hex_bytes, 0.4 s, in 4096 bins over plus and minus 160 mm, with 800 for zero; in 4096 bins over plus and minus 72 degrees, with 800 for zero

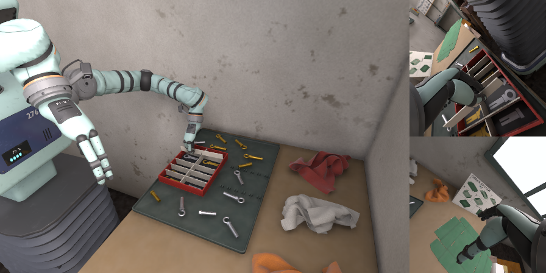R -203 256 316, 0 100 0, 68 0 -73, 81, tips 13 -10 103, 18 89 104, 3 90 105. L -77 571 764, 7 99 13, 30 -15 94, 0, tips 13 -33 104, 21 -44 106, 5 -45 105. Camera 1439, -2 56 83, 100 4 0

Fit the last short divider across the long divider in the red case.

8008008008008008000008008008008008008008008008008557D37F07FE7DB8D5FFF8008008007FF80C801800800800
